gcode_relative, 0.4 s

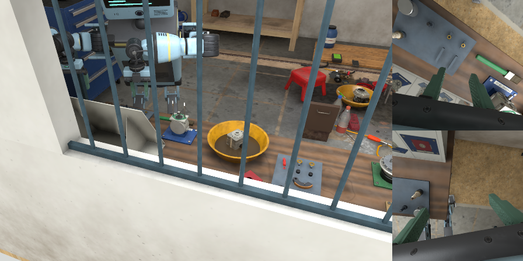R 435 -284 167, -1 -1 -100, 0 -100 1, 110. L 466 14 144, 0 0 -100, 1 100 0, 44. Base. Camera 1686 266 846, -80 0 -60, 0 100 -1

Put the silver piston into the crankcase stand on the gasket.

T2 G91 G1 X-41.6 Y-61.9 Z-17.3 A-0.3 B-0.2 C-27.9 S44.1
